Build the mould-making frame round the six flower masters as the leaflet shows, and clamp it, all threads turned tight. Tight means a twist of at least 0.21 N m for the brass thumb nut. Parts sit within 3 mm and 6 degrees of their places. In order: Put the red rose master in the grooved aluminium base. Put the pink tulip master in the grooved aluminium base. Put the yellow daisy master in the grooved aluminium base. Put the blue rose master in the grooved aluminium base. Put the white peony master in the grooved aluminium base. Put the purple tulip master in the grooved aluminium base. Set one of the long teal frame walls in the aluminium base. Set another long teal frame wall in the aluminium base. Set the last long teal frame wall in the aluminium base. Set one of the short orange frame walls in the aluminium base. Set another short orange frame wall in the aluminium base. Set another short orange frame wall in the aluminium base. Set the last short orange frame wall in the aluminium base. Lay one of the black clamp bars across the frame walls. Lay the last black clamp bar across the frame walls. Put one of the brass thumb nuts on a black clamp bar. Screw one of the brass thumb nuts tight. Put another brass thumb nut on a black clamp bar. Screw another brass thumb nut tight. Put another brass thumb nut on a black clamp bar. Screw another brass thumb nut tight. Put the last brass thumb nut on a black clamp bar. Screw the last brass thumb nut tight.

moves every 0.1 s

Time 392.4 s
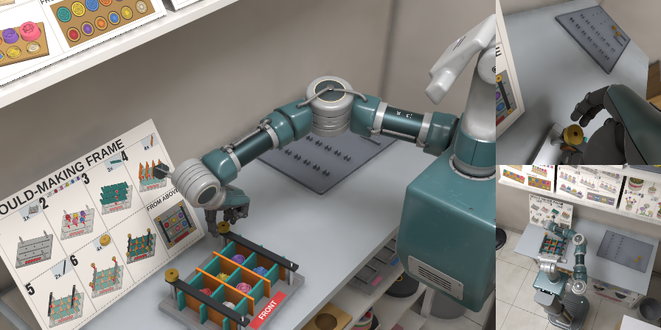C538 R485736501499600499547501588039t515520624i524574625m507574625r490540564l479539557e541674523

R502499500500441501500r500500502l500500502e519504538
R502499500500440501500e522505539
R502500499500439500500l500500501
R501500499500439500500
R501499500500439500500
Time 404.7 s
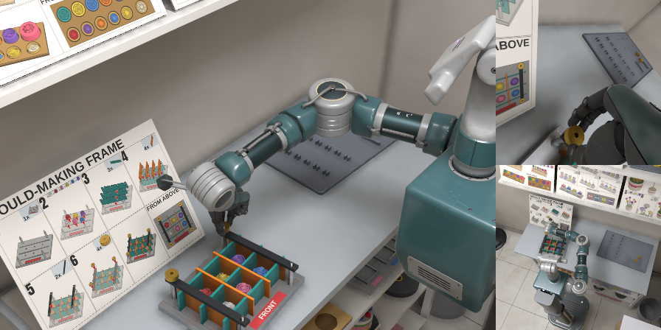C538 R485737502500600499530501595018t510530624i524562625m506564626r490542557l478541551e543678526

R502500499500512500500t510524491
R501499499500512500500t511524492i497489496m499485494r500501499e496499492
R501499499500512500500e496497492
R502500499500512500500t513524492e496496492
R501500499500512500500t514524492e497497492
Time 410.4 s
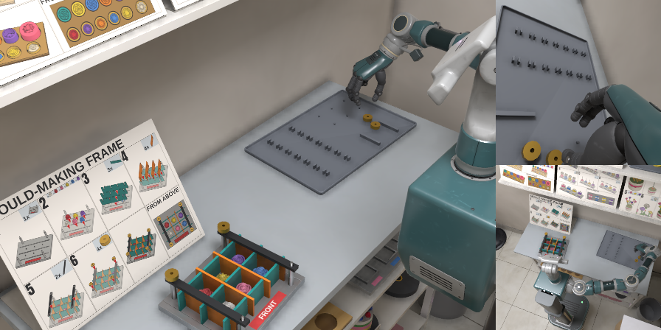C538 R584737633500600500403500476038t515521624i523573626m506574625r490540566l478539560e643678570

R510523511
R503517502
hold
R500500498
hold
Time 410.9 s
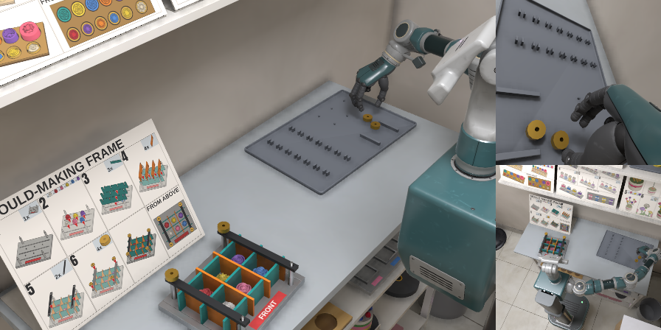C538 R586744637500600500403500476038t515521624i523573626m506574625r490540566l478539560e639682571

hold
R500504497
R500510497
R500515497
R500517497
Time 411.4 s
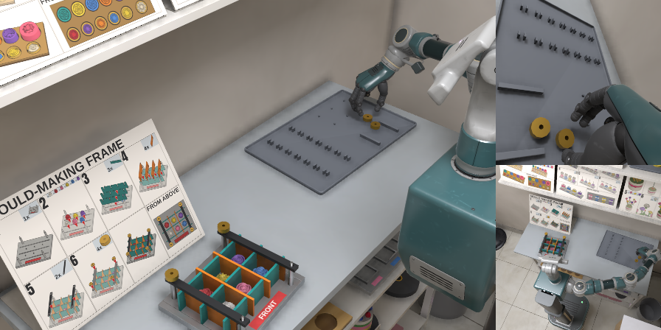C538 R586749636500600500403500476038t515521624i523573626m506574625r490540566l478539560e638683572

R500516497
R500513497
R500509497
hold
hold
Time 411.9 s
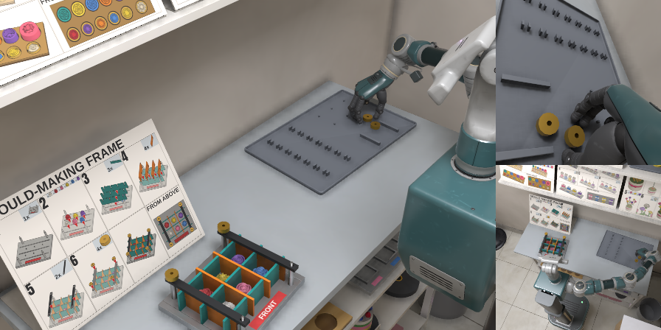C538 R586755636500600500403500476038t515521624i523573626m506574625r490540566l478539560e637686572

Ri500499500m500499500
Rt500505500i500495500m500495500
Ri500495500m500495500
Ri500495500m500495500
Rt500503500i500495500m500495500
Rt500503500i500495500m500495500
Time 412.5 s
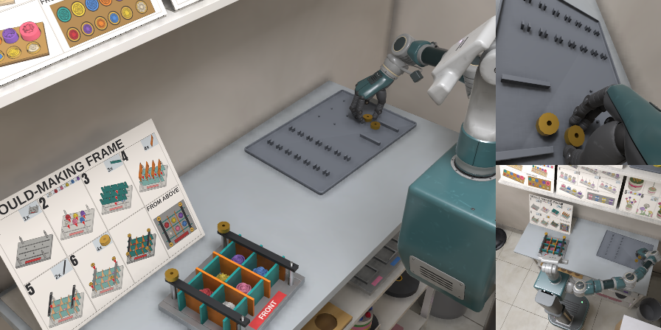C538 R586755636500600500403500476025t515526624i523566626m506566626r490540566l478539560e638686572

Rt500504500i500494500m500495500
Rt500499500i500497500m500499500
R500499498t502515496i499493498m500493497r500500499l501500499
Rt503530489i498487494m500486493r500500497l501500497
Ri498487495
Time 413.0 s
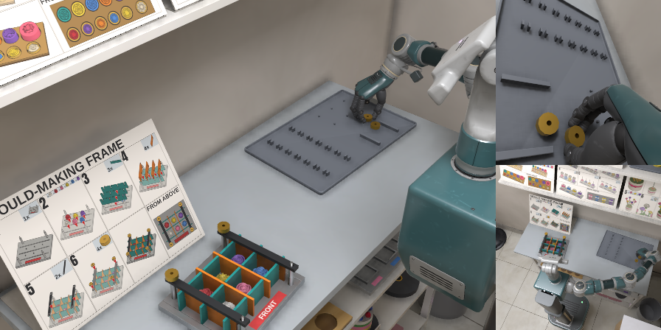C538 R586755636500600500403500476020t515528624i524562625m507564625r490540564l479539558e637686572

Rt503526491r500500497l501500497
Ri498488496r500500497l501500497
R500496498
R500492498r500500497l500500498
R500487498
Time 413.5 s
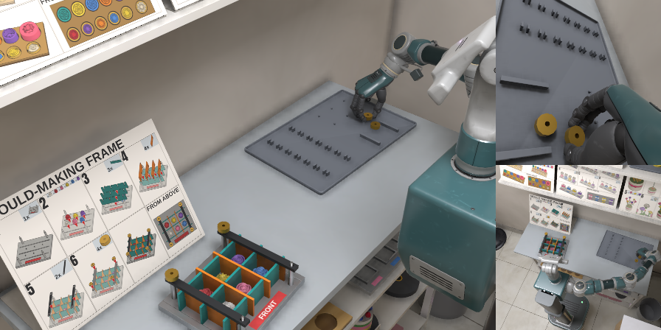C538 R586753636500600500403500476020t515528624i524562625m507564625r490540560l479539554e638686572

R500484498i498489496r500501497l500501498
R500486498
hold
Rr500501499l500501499
hold
hold
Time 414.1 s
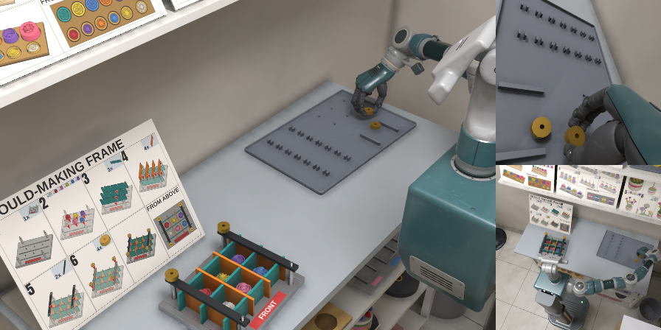C538 R586749636500600500403500476020t515528624i523562625m507564625r490542557l478541551e639684572

Rr499501499l500501499
hold
R499498496
hold
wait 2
R500489498
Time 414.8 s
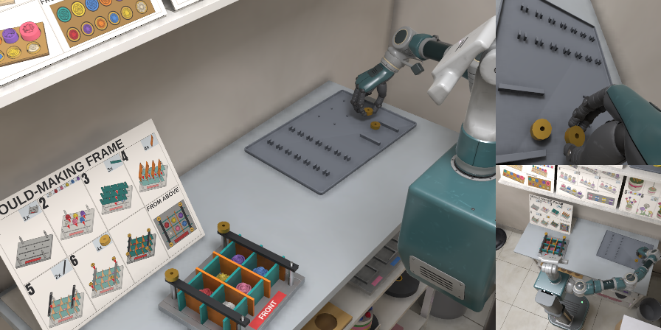C538 R586749636500600500403500476020t515528624i523562625m507564625r490542556l478542551e639684571

R499479496
R496472488
R491473477500499499500
R486478465500497499500e520487493
R481485457500494500500
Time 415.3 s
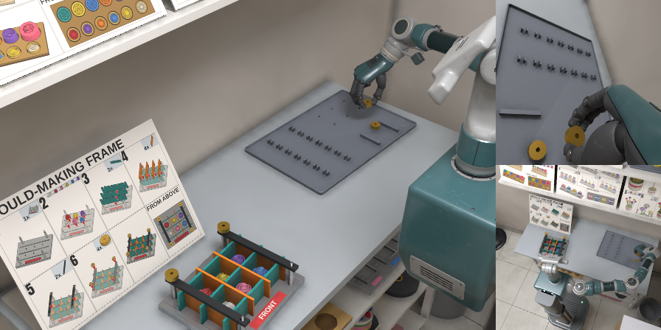C538 R583738628501600500403501475020t515528624i523562625m507564625r490542556l478542551e647679569

R477490449500490501500
R474493443499488501500m498488495r500501499
R473495439499488500500
R473496439500489500500t503530488i498487496m499486494
R473495439500490500500t503533486i498485495m500484493e503498498
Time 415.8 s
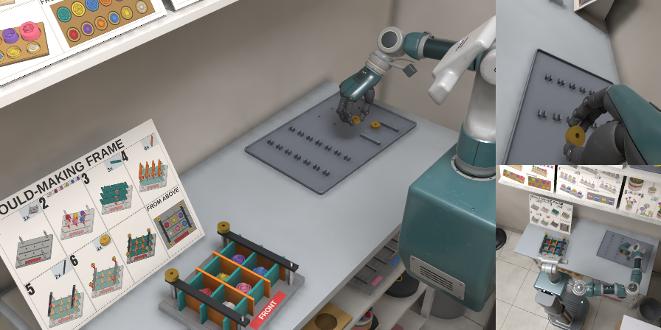C538 R569734600500600501410501457019t515529624i523562625m505564625r490543556l478542551e655678566

R474495439499490500500t504535484i498483494m500482492e499495500
R473495439499490501500m500482491e495495502
R473496439500490501500m500481491
R473496439500490500500
R473495439499490500500
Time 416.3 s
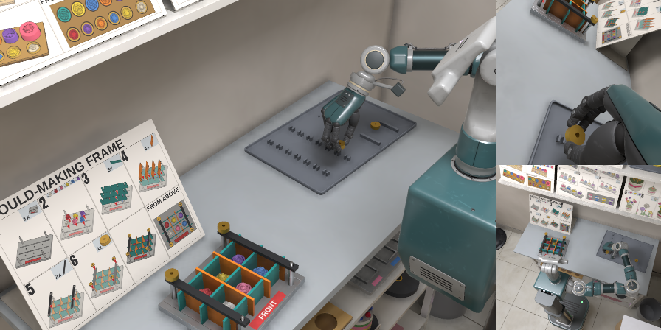C538 R555732569500600501419501441018t516530624i525561625m507564625r490543556l478542551e651676567

R473495439499490500500e477492508
R473495440500490501500t503531487i496487495m498482492
R473495440500490501500t503534484i496485494m498481490
R473495439500490501500
R473496439500490500500i497484494e456488507
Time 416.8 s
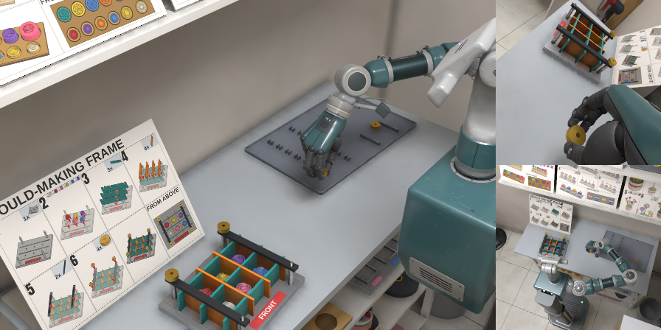C538 R541730538500600501431501428017t516530623i524562625m504564625r490543556l478542551e635672572

R473496439500490500500m501481491e449487504
R473495439499490500500e447488501
R473496439499491501500e444489496
R473495439500491501500
R474496439500490501500
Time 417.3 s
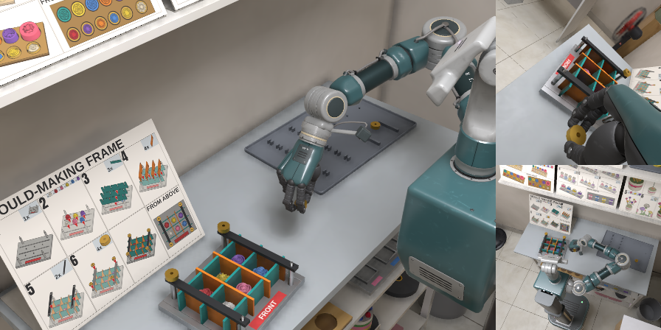C538 R527728508500600501444501417017t516531623i524562625m504564625r490543556l478542551e605664571

R473495439500490501500e439493482
R473496440500490501500t502533485i497484493e440492477
R473496440500490500500e441494472
R474496439499490500500e444498468
R474495439499491501500e447501464
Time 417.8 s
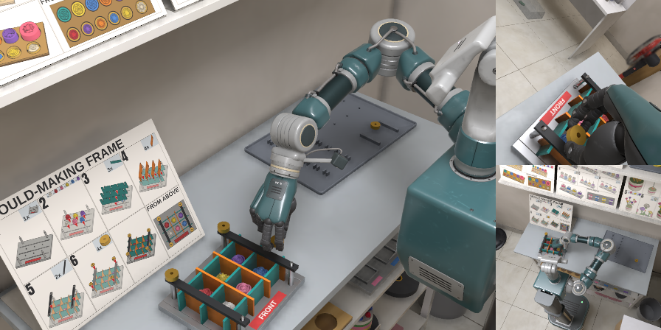C538 R513726477500600501460501408017t515531623i524561625m504564625r490543556l478542551e574661558

R474496440500490501500e450504461
R474497443500488501500e453511459
R476500446500486501500e457517458
R479505451500490501500e464526462
R482511458e472536469
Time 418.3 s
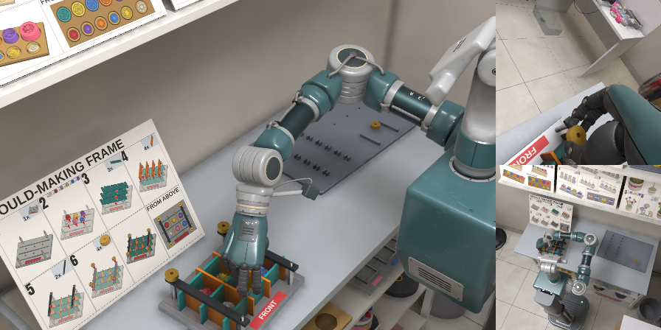C538 R500726449499600501480501402017t515531623i524561624m504564625r490543556l478542551e550667537

R489516472t501533485m501480490e483538481
R495517486e492532491
R499512496t501530487i497486495m502481491
Rt500522492i497490497m503484493
hold
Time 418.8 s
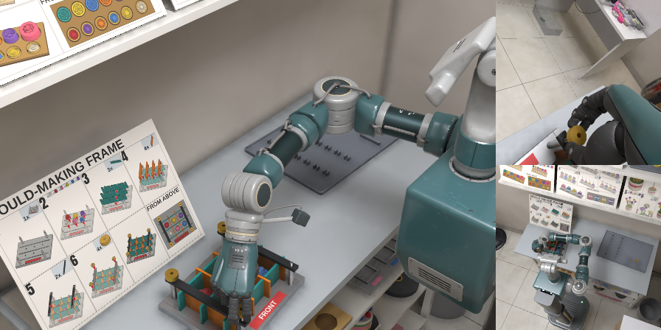C538 R497732441499600501480501402017t513530623i524561625m506565626r490543556l478542551e545679531

Rm500484493
Rt503524492i498491497
hold
R501500500
R502500501t505524491i498492497
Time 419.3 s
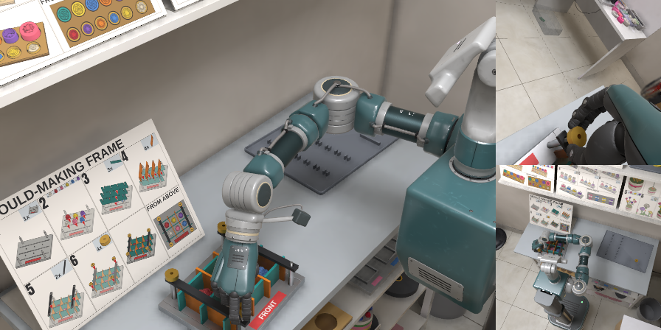C538 R497732441499600501480501402018t511529624i523560624m506565626r490543556l478542551e545679531

hold
hold
hold
R501504499499500501500
R502507498498501503500
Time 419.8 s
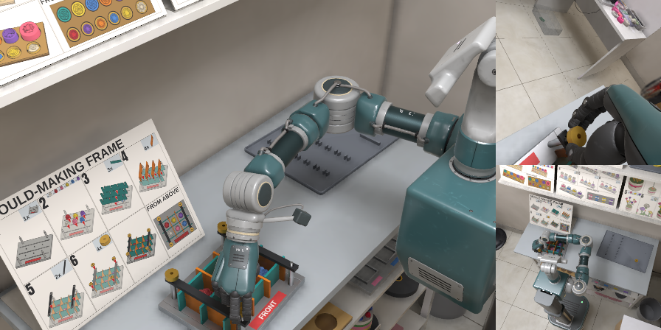C538 R497733441498600500480500402018t513530623i523560625m506565626r490543556l478542551e546680532

R502508498498501503500
R502506499499500502500t505524492e503520504
R502506499
R501505499
Rt504528489i499490496m499483492
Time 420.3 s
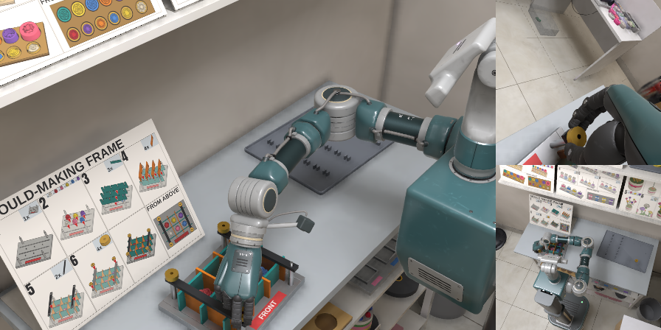C538 R497736441495600498479498402018t515529624i523560624m506564625r490543556l478542551e547686533

Rt504532486i498488495m499482491
Rt505536484i498487495m499481490
hold
R500502499500502499500
R500502498500512497500t504535484
R500503498501525495500e501503501
R500503497501535496500e503519502
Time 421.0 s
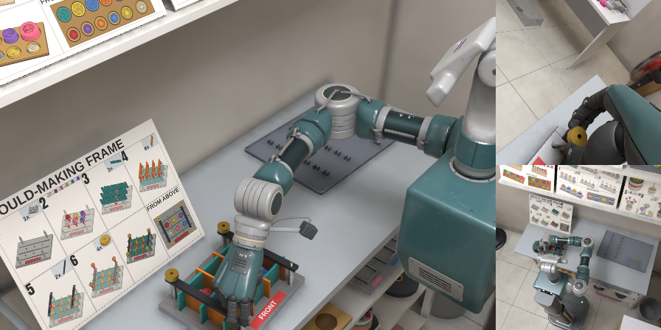C538 R497736441500600500458500409017t515529624i523559624m507564625r490543556l478542551e547685534

R499502497500541498500e503532499
R499502497500546500500
R499502496500549500500e493509486
R499502496500551500500
R498502497500552500500
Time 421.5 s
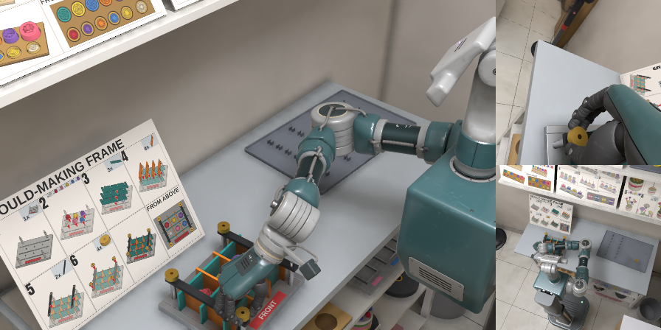C538 R496736440501600499405500470017t514529624i523559624m507564624r490543556l478542551e545693529

R498501497501548500500
R498501497501541500500
R499501497501528500500t503519494i499494498m499490496
R500501498500514500500t501500500i500501500m500499500
R500501498t501499500m500501500
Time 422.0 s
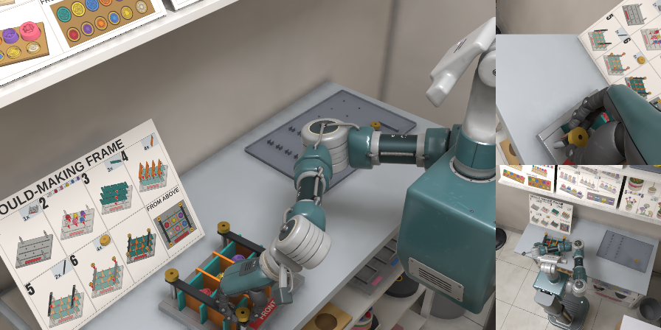C538 R496736440501600499402501521020t512528624i523560624m506565625r490543556l478542551e540695516

Rt501499500i500502500
Rt501499500i500502500m500502500
Rt501498500i500503500m500502500
Rt501496500i500506501m500505500r500498504l500499503
Rt501497500i500506501m500504500
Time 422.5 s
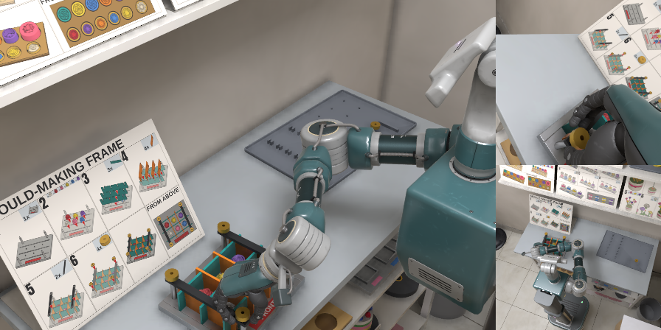C538 R496737440501600499402501521028t514524624i523565625m507570625r490542558l478541552e540695516

Rt501499500i500505501m500501500r500498507l501498506
Ri501503500l500499504
R501500501500493500500t501496500i501506500m500503500r500500504l500500503
R502499504500481500500i500505500r500500502l500500502e507494521
R502499505500467500500r500500502
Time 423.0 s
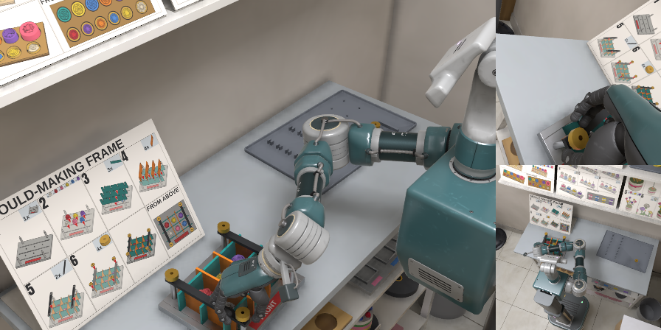C538 R496737440501600499400501503038t515520624i524573625m507574625r490540564l478540558e541694519

R502499504500455500500r500500502
R502500501500449500500l501500501
R501499500499449501500e514495527
R500499500499452501500e509491518
R500499500499454500500l500499501e504491509
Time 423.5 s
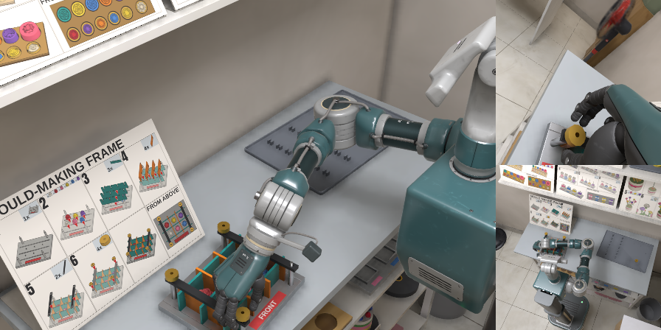C538 R496737441500600500432501427039t515519624i523573625m507574625r490541566l479540559e547691533

R500500499499455500500
R499500499499456500500
R500500499499455500500
R501500499500453500500e488506476
R501500499500449500500e483497467
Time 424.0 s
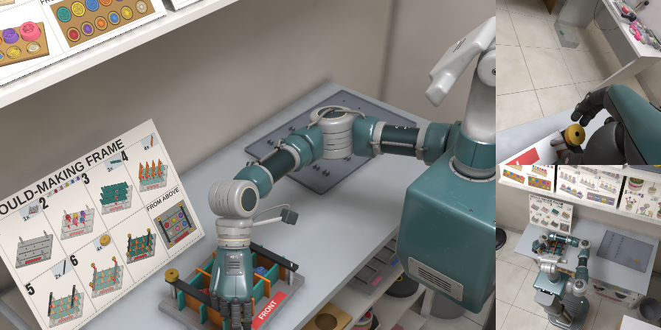C538 R496737442500600500506500400039t515519624i523573625m507574625r490540566l479539560e545694528

R500499499500450500500t500503500i500498500m500497500
R500499498499457500500t500506500r500500499l500501499
R501499499500468500500t500500501i500500501m500500501r500499500l500501500
R501500500500483500500t500504500i500498500m500498500e494495483
Rt500499500i500499500m500499500
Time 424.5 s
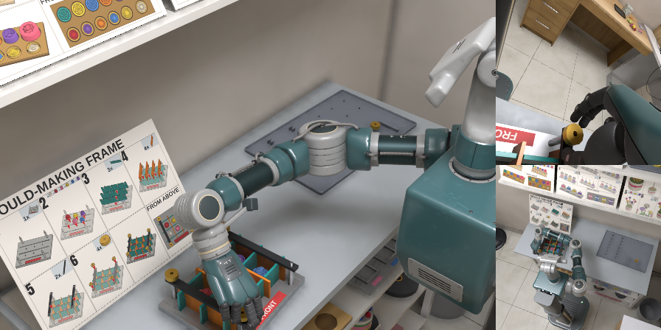C538 R495737441501600499559498419033t515523624i523571625m507571625r490540566l478540560e538693512

Rm500499500
Rr500501500
R502499500501500500500
R503498500502500500500
R503498501502500501500t500504500i500496500m500495500l501499500
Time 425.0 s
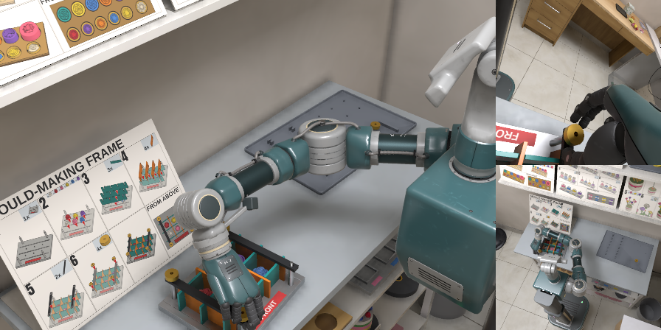C538 R496736441501600500559500419033t515522624i523571625m507571625r490540566l478540560e538692512

Rt500509500i500490500m500490500
R501500500501500500500t500502500i500499500m500499500
Rt501513497i499494498m499494497r500500498l500500498
R501500500t503526491i498488496m499488494r500500497l500500497
Rt504536484i498482494m499483492r500500497
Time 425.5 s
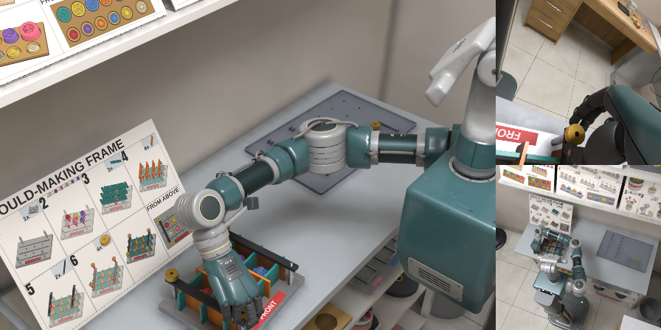C538 R496736442500600502559501419019t515530624i523565625m506564624r490540564l479539558e538691512

R502499499500505501500r500500497l501501497
R502499499500517501500t504535484i498481493m500483492r500500497
R502499500500531500500m500483493r500500497l501501498
R502499500500543500500t505535484r500500497l500500498e515499538
R502499500500550501500
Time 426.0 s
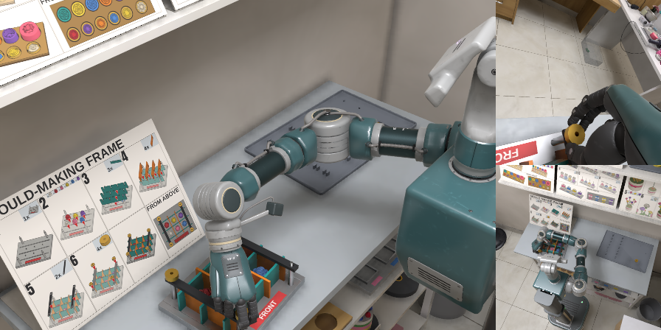C538 R496736442501600502515502401018t513530624i525563625m507564625r490540559l479540554e542692522

R502499500500550501500i496483494r500501497l500500498e515481535
R502499500499547501500
R502500500500544501500
R502500499500543501500t507534484r499501499l500501499
R502500498500543501500
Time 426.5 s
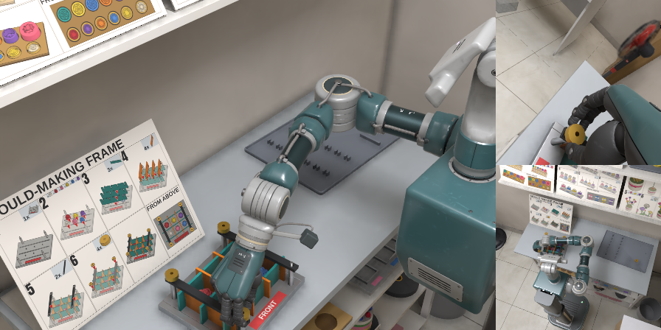C538 R496736442502600501439502421018t513530624i525563625m507564625r490542557l478541552e547679533

R502499499500547501500
R502499498501551501500t507533485r500501499l500501499
R501499498501554501500
R501499498501553501500
R501499498501545501500
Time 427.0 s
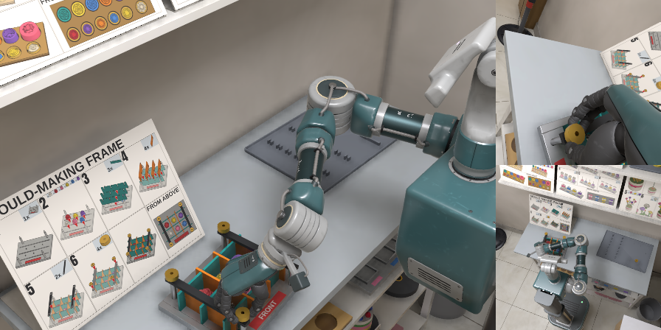C538 R496736442501600500400501498018t514531623i525564625m507564625r490542556l478542551e542675524

R501498498501534501500t505522492i497489496m499489495
R501498498501518500500t501505499i499497499m500497499
Rt500499500i500501500m500501500
Rt500499500i501501500m500501500
R501499499t500499500i500501500m500501500
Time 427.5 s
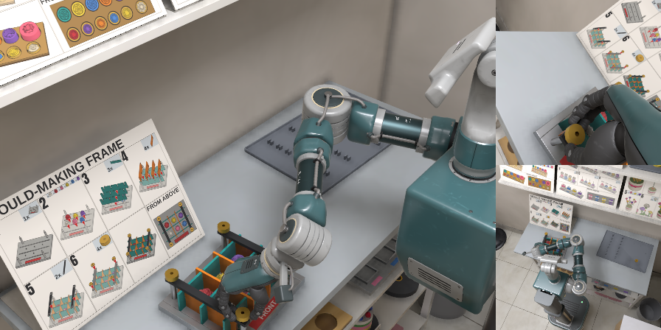C538 R497736441501600500402501521023t514528624i525566625m507567626r490542556l478542551e539676517

Rt500498500i500502500m500502500
Rt501495500i500504500m500504500r500499502l500499501
Ri499503500m500504499r500497503l501497503
Rm500502500r500498506l500499504
Rm500499500l500499503
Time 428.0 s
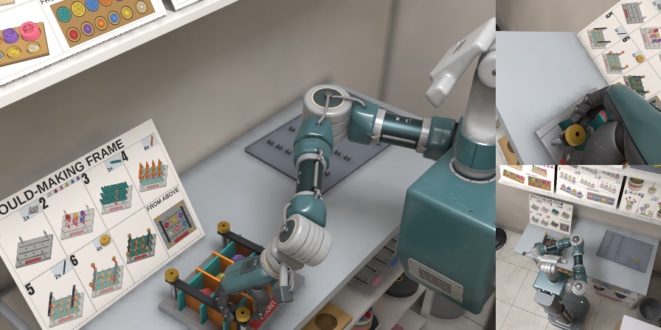C538 R496736441502600500402501520032t515524624i524570625m507571625r490540561l478540554e539676516

R501500500500497500500t500496500i500504500m500503500r500500503l500501504
R501499500500485500500m500503500r500500502l501499504
R501499501500471500500r500500502l501499504
R501499501500458500500r500500502
R501500501499450499500r500500502e520564536
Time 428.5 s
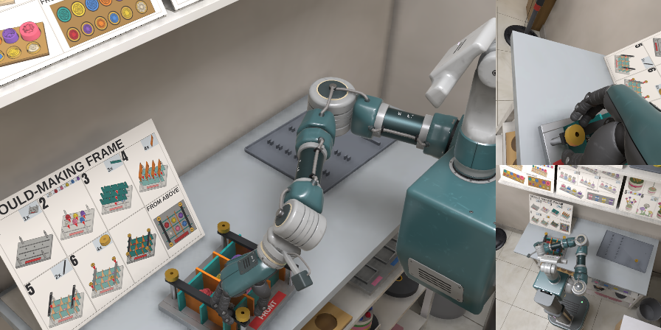C538 R496736441501600502403502475039t515520624i524574625m507574625r490540565l479539559e542676525

R501500500499447499500r500500502
R500503502499447499500e513517521
R499499500499451501500e505477512
R500498500499456500500
R500499500499457500500
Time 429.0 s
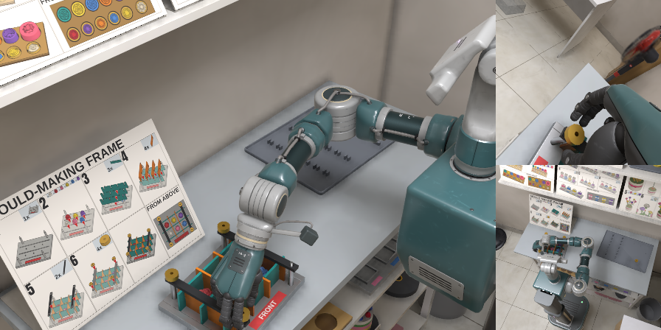C538 R497736442501600502456502410039t515520624i524574625m507574625r490540566l479539560e547686533

R500501499499456499500
R500500499500454500500
R500500499500450500500e485504470
R500499499500449500500t500502501i500498500m500498500
R500499499500455499500t501504500i499497500e484494462
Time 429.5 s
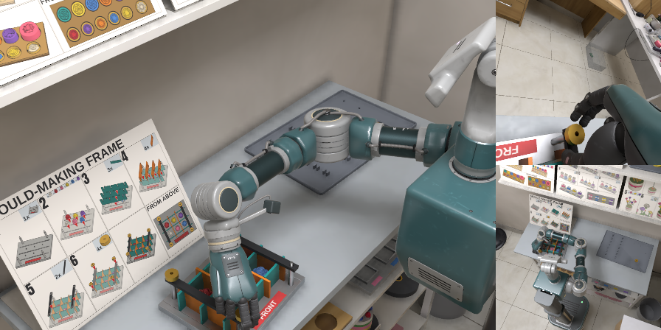C538 R496736442500600501538501407037t515521624i524573625m507573625r490540566l479539560e541691521

R501499498500465499500t501513498i499493499m500494498r500501498l500501498
R501500500500480500500t500503500i500498500m500498500r500501500l500501500
R501500500t500497500i500501500m500501500r500500501
Rt499495501m500502501l500500501
Ri500502500
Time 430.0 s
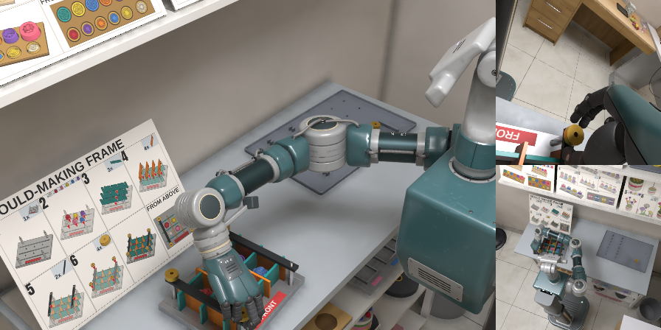C538 R496736442500600501559500419033t515523624i523571625m507571625r490540566l478540560e538690512

Rt500503500i500497500m500497500
Rt500509500i500491500m500491500
Rt500503500i500499500m500499500
Rt501512497i500496499m499495498r500500498l501500499
Rt503526491i499489496m499489495r500500497l501500497
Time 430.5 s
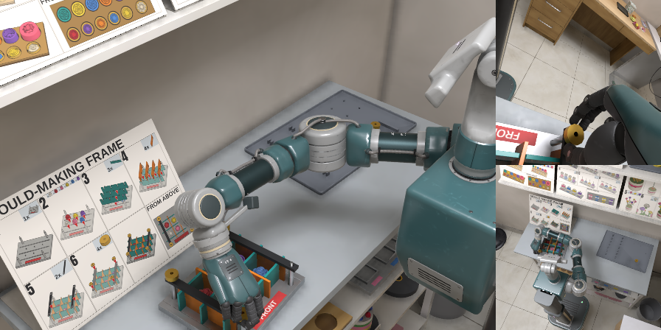C538 R496736442500600501559501419022t515529624i524566625m506566624r490540565l479540559e538690512

Rt504537483i498482494m499483493r500500497
R502499499500503500500r500500497l501500497
R502500499500514500500t504535484i497482494m500484493r500500497
R502500499500528501500r500500497l500500498
R502500499500542501500r500500497l500500498e515497539
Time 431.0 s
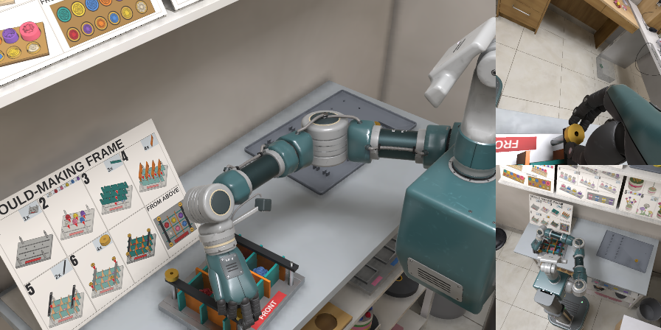C538 R496736442500600501535501406018t514530624i524564625m507564624r490540561l479540555e540691518

R502501499500549501500l500500498
R502500499500549501500r500501497l500501498
R501500499500546501500e512475525
R501501499500544500500
R502501499499542500500t508536483r500501499l500501498
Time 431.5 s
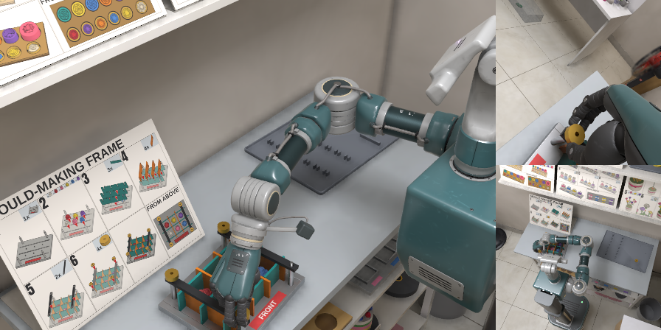C538 R496736442501600502455502411018t513531624i524564625m507565624r490541557l479541552e546680532

R502501498500543500500
R501500498500546500500
R501500498500550501500m499483493r499501499
R501500498500553501500
R501500498501554501500
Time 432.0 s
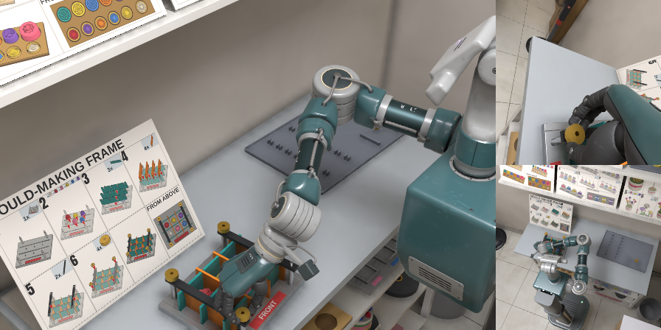C538 R497736441501600499403501475018t513531623i524564625m506565625r490542556l478542551e544671528

R500500498501548500500
R500499498501539500500t507528488i497486495m499486494r500501500
R500499499501523500500t503512497i499495499m500494498
R501499499501510500500t500499500i500501500m500501500r500499500
Rr500499500
